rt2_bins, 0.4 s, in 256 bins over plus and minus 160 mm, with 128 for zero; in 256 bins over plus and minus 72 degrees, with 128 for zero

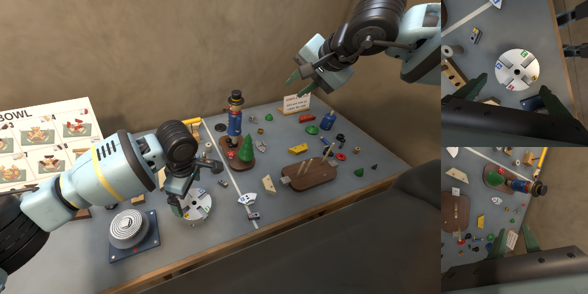R 475 -376 321, 58 1 -81, 70 49 51, 33. L 412 -44 84, 1 0 -100, -79 62 -1, 110. Base. Head -20 45. Camera 106 -28 572, 66 -24 -71, -35 -94 0

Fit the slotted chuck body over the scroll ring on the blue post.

0 128 128 128 128 128 128 179 120 120 114 128 129 129 0 128 128 128 128 128
